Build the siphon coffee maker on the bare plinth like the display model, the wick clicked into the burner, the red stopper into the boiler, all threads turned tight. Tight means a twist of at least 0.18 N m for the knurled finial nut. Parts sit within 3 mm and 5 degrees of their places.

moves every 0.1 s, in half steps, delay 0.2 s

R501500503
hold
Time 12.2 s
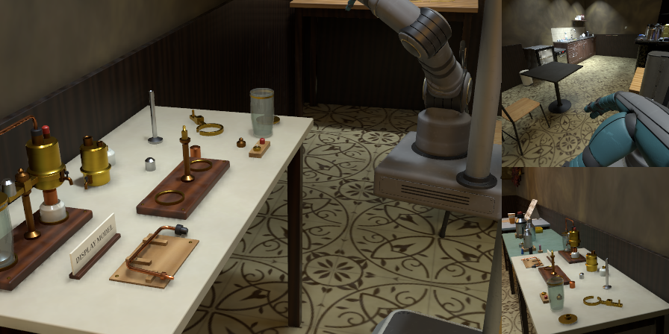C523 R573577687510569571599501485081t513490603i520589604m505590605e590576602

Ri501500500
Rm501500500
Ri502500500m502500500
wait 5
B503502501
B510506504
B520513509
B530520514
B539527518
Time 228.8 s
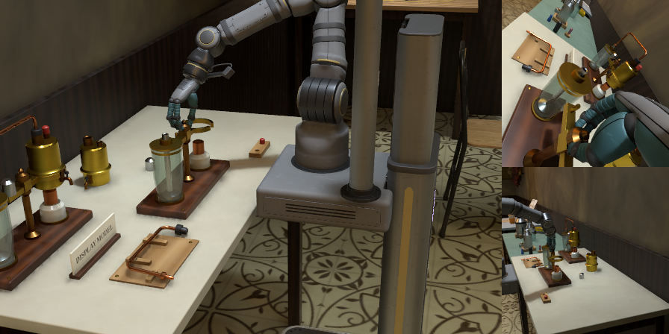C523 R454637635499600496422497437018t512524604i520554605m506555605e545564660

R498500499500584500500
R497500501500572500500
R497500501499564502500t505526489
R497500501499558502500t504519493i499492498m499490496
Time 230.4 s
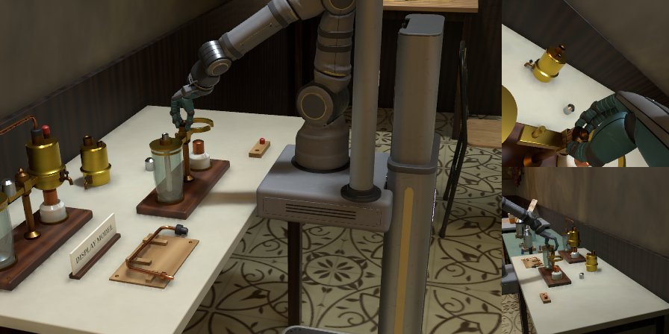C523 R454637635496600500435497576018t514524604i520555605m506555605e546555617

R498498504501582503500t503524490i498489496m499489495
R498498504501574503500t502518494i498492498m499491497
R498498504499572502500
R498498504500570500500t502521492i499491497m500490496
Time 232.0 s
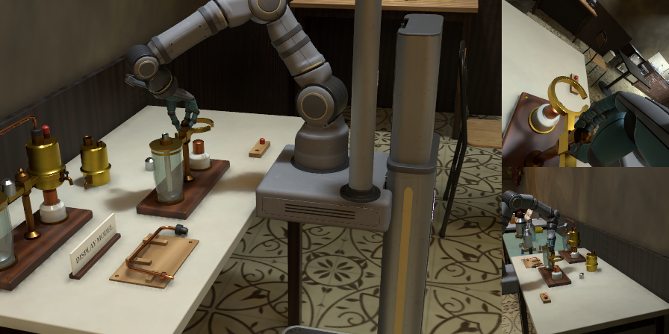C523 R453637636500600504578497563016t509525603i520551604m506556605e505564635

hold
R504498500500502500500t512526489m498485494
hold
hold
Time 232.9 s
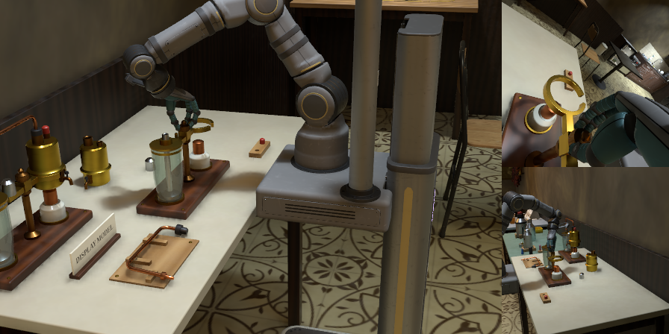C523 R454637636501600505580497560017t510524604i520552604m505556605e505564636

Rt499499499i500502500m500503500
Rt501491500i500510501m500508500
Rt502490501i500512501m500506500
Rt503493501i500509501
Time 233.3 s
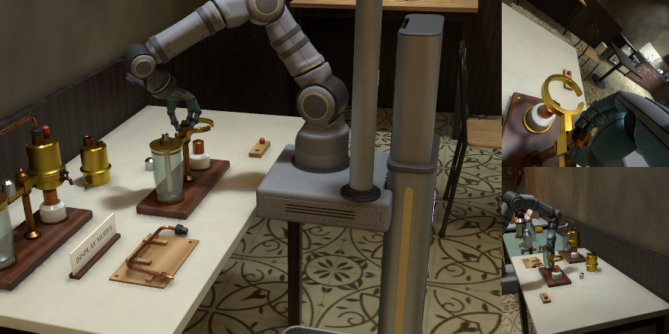C523 R454637636501600504580497559023t509521604i520555604m506559605e505564636

Rt502498500i500503500
Rt502501500
hold
R499498502500492500500
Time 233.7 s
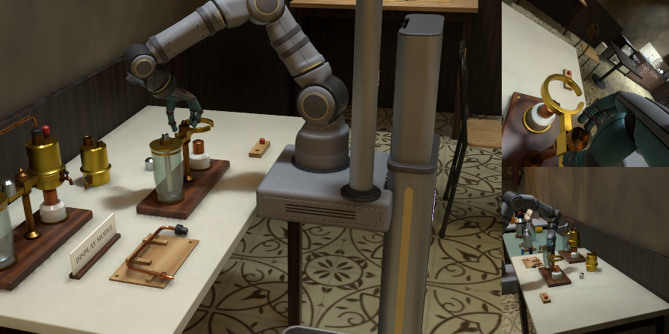C523 R454637636501600504580497559038t512514604i520565605m506564605e505564635

R500498500500478500500
R500498500500456500500
R500498500500434500500
R500498500500414500500
R501498498500398500500
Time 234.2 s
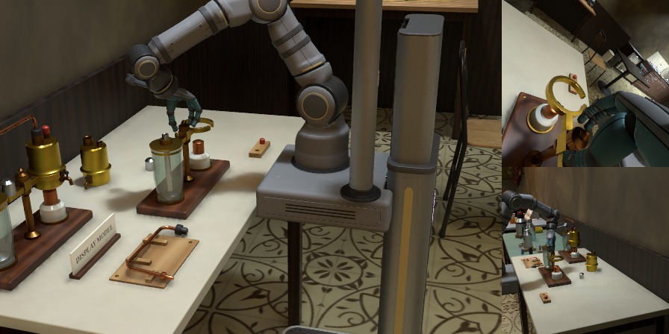C523 R454637636500600504568497573038t513514604i520564605m506564605e508562634

R501498498500394500500
R501498498500394500500
R501498498501406498500
R502500501501424498500
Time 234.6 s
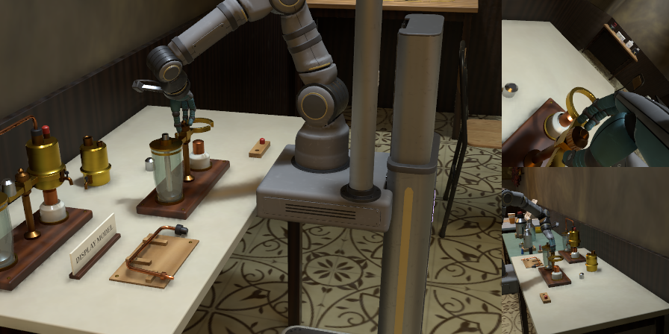C523 R454637635498600504526497597038t513514604i520564605m506565605e516558631

R502500501501448498500
R501500503500470500500
R499498502
hold
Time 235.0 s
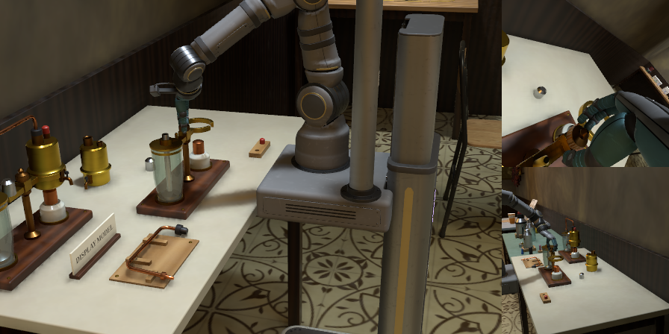C523 R454637635497600503483497599038t513514604i520564605m506565605e530554624

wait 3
Rt500503500i500497500m500497500
Rt500508500i500492500m500491500
Rt500512500i499488500m500488500
Rt500503500i499499500m500498500
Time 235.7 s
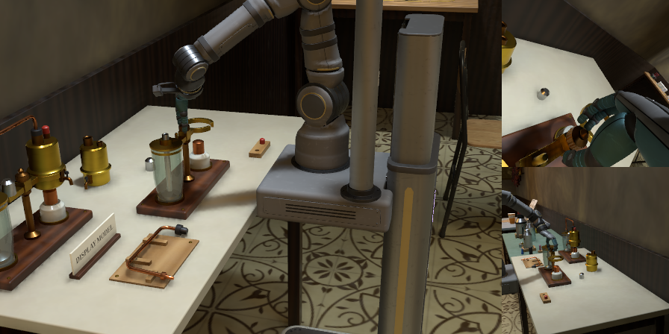C523 R454637635497600503482497598035t513515604i521563605m506563605e531554624

Rt501511498i499496499m499496498
R500500500t502519493i499491497m499491495
R500500500500502500500t503527489i498486496m499487494
R499500502500514500500i498487496
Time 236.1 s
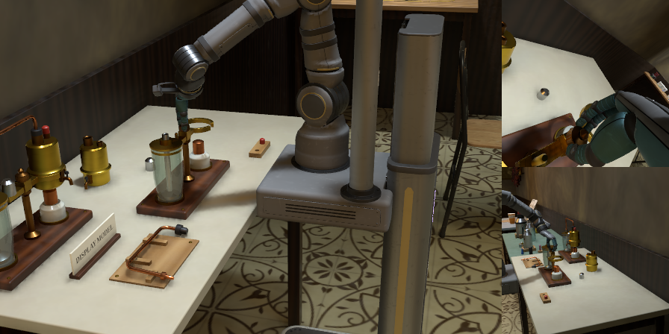C523 R454637635497600503482497598020t513524604i520557605m505557605e531554624

R499498502500528500500t502525489i498485495m500485494
R499498502500544500500
R499498502500552500500
R499498502500558500500m499484494
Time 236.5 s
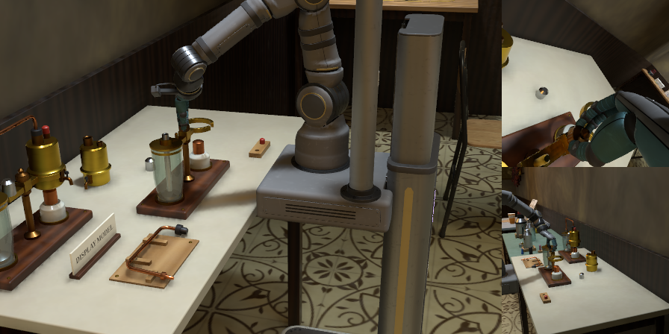C523 R454637635497600503487497599017t513526603i520555605m505557604e529554625

R501498503500560500500
R502498501500560500500t507526489i498488496e443522530
R502498501500562500500
R502498501500562500500t511526489m498483493
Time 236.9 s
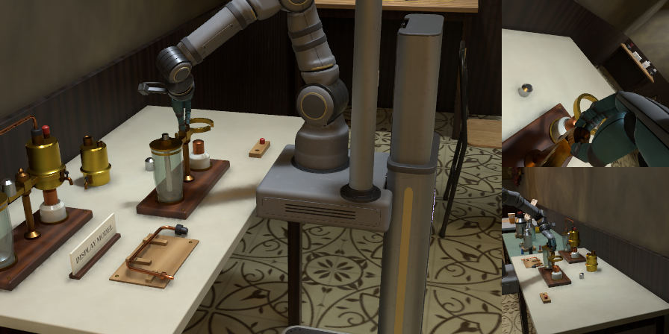C523 R453637635498600504520497598016t508526603i520553605m506557605e518557630

R504498500500562500500
R504498500500556500500t514526488m498482492
R503498499500550500500
R503496499498536499500
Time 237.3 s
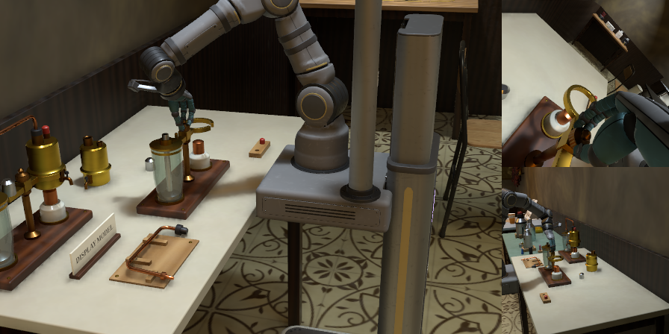C523 R453637635499600505547496588015t506527603i521552604m506557605e512560633

Rt516525488i496490496m498482492
R504496500
Rt518525488
hold
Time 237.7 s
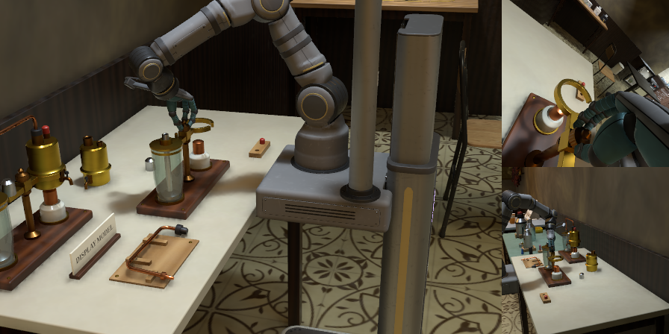C523 R453637635500600505565496576014t505528603i522551604m506558605e507563634

Rt519526488
Rt510514496i498495498m499490497
R505498498499502502500t499500500i500499500m500499500
Rt499499500i500501500m500501500
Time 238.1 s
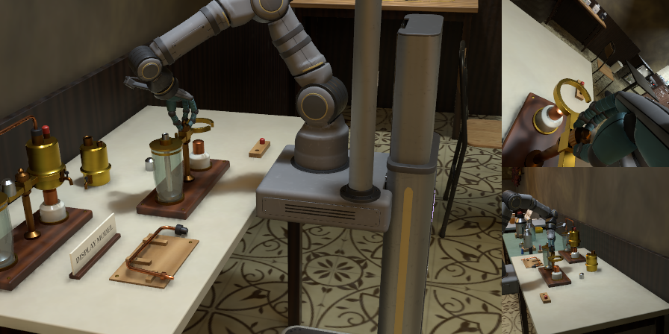C523 R453637635500600505566496575015t507527603i521551604m505558605e507562634

Rt499499500i500502500m500502500
Rt500499500i499503500m500502500
R503496499t500498500i499502500m500503500
R500488500t503489500i499508500m500508499
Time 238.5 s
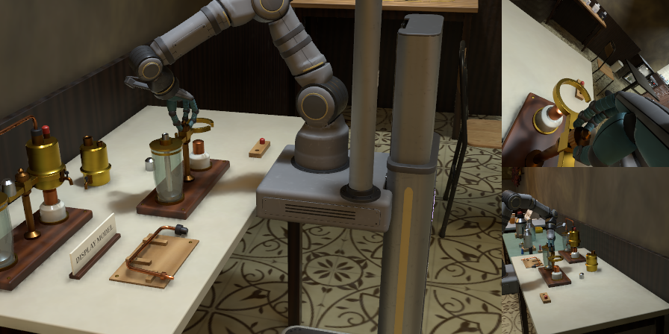C523 R453637635500600505566497575019t505525603i523554605m505559606e507562634

R500474500t505485501i499515500m500512500
R499462502500498500500t506486501i498518500m500510500
R496454503502492501500t505491501i498510500m500505500
R484454510503482504500i499502500m500500499
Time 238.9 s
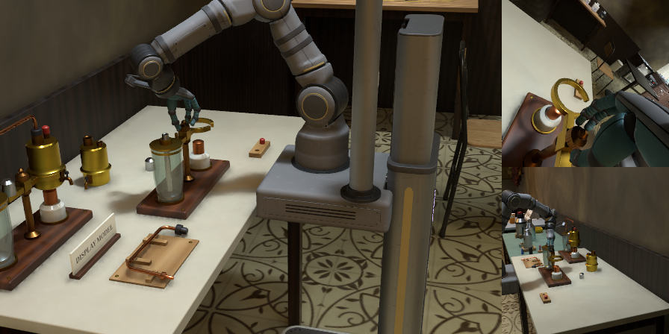C523 R454635635500600504566497575035t507517604i522562605m505566605e508562634

R466456519504472506500
R446464529505462509500
R430472537505456509500
R422482544506452510500
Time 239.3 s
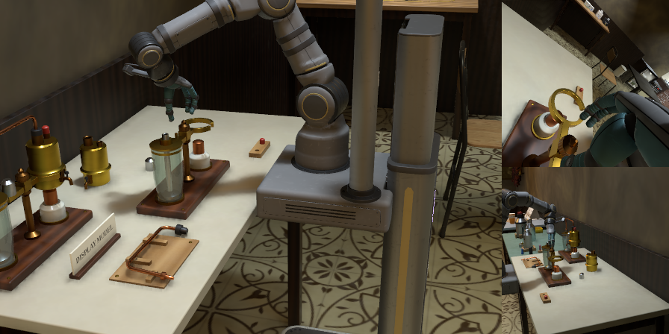C523 R452628636498600505561497580050t512508604i520571605m505571605e511560633

R418490549505452512500
R419496551505450512500e493506519
R419500551503450513500
R424504549503450513500
